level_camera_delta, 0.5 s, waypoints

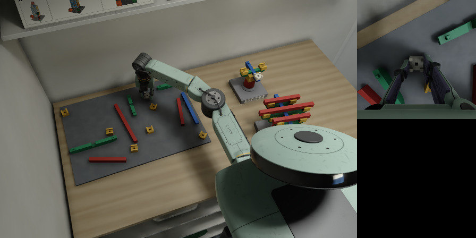R -142 1216 1016, 1 99 12, 100 0 -7, 31. Base. Camera 1250, 1 81 58, 100 -1 0

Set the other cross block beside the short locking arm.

R674415537500484499469
